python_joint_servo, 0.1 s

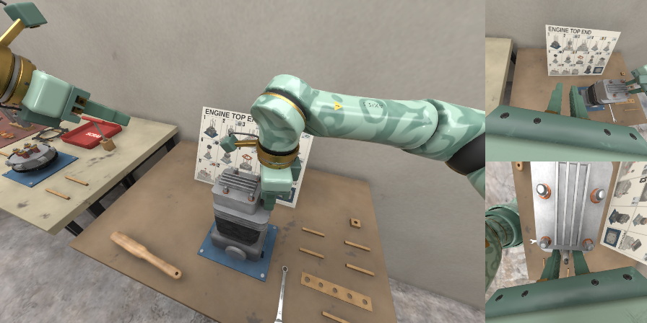R joints 103 24 -83 112 -126 118 -39, 424 -56 245, 2 0 -100, 100 -5 2, 23. L joints 100 70 -58 125 -115 88 -2, 492 236 405, 59 -40 -70, -57 -82 0, 15. Torso joints 266. Base. Head 0 41. Camera 181 0 568, 75 0 -66, 0 -100 0
right.servo_j([1.797, 0.418, -1.454, 1.954, -2.201, 2.067, -0.676])
right.gripper.move(0.023)
left.servo_j([1.745, 1.219, -1.004, 2.184, -2.003, 1.539, -0.040])
left.gripper.move(0.015)
torso.move(0.266)
base.move(0.000, 0.000, 0.000)
head.move(0.001, 0.722)

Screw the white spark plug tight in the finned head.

right.servo_j([1.796, 0.418, -1.454, 1.954, -2.201, 2.067, -0.674])
right.gripper.move(0.000)
